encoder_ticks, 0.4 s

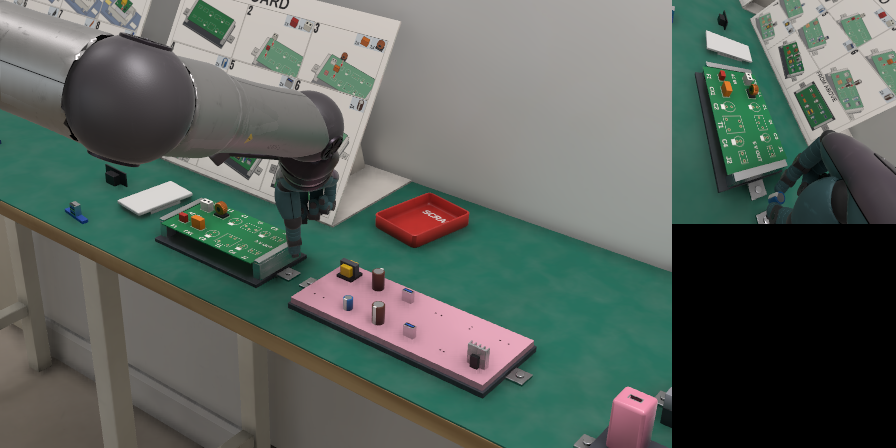R joints 29 97 65 91 -68 35 -48, 476 237 64, 0 1 -100, -6 100 1, 2, tips 15 33 124, 16 58 126, 6 44 72, -10 41 63, -22 40 57. Torso joints 843. Camera 523 -934 726, 0 88 -48, 100 0 0
2373,3147,2787,3084,1274,2445,1503,2,15,33,124,16,58,126,6,44,72,-10,41,63,-22,40,57,843

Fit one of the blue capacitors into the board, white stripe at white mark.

2257,3213,2873,2995,1357,2741,1107,0,15,36,123,16,55,125,6,44,71,-10,41,63,-21,40,57,840
